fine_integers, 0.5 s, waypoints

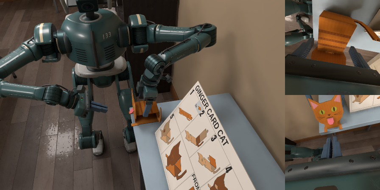R 384 11 88, -2 84 -54, 100 2 0, 5. L 381 177 79, 0 -22 -98, 100 0 0, 98. Base. Camera 1077 67 799, -72 11 -68, 17 99 -2
38359,1120,8826,-15961,-16283,-8753,474,38136,17685,7916,20989,21052,-2314,9831,0,0,0

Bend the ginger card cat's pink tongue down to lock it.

38333,510,9317,-15958,-16308,-8704,737,38067,20041,16258,21018,21055,-2330,9831,-1,0,0
